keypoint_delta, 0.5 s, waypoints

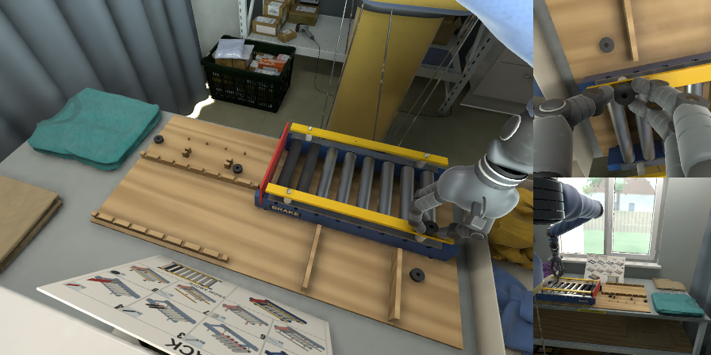R 352 516 250, -2 100 -1, -83 -1 55, 19, tips 0 -21 176, 15 21 178, -15 20 178. Base. Camera 653, 0 81 59, 100 0 0

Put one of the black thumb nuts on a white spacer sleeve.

R496501495469499500536500505t500508498i500492498m500493498 B500500500
